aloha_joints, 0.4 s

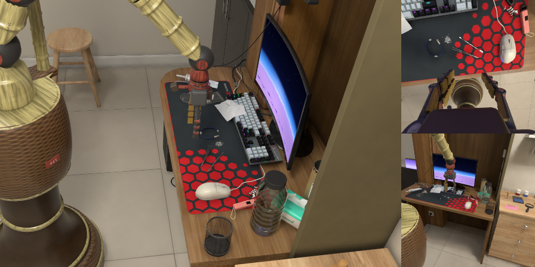R joints -38 25 37 76 -1 43 -2, 523 381 162, 0 -1 -100, 64 -77 1, 73. Torso joints 267. Camera 1196 -675 1193, -40 65 -65, 82 57 7
[-0.661, 0.433, 0.645, 1.325, -0.011, 0.743, -0.026, 0.55, 0.267]

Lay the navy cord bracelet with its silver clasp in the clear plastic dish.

[-0.768, 0.674, 0.588, 1.116, -0.002, 0.757, -0.294, 0.15, 0.267]
